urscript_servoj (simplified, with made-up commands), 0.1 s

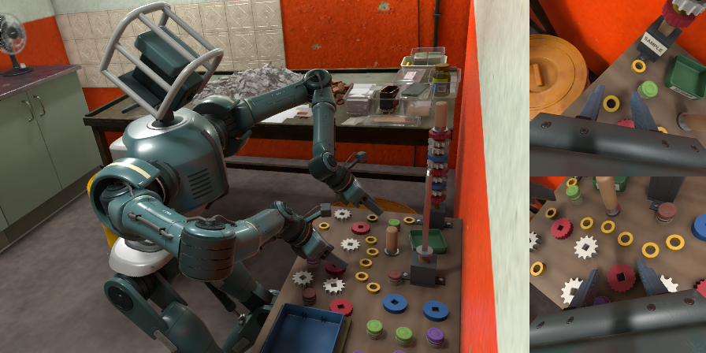R joints 98 30 -116 124 -140 48 77, 433 -1 40, 49 44 -75, 65 -76 -1, 62. L joints 105 41 -124 121 -133 81 121, 491 230 47, 59 33 -74, 50 -87 1, 43. Torso joints 267. Base. Camera 675 -863 741, -38 80 -46, 92 37 -12
right: servoj([1.7110, 0.5258, -2.0290, 2.1562, -2.4488, 0.8457, 1.3405])
right: rq_move(112)
left: servoj([1.8387, 0.7103, -2.1725, 2.1123, -2.3257, 1.4097, 2.1079])
left: rq_move(156)
set_torso([0.267])
set_base([0.000, 0.000, 0.0000])

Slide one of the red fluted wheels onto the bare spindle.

right: servoj([1.6994, 0.5261, -2.0276, 2.1584, -2.4644, 0.8599, 1.3547])
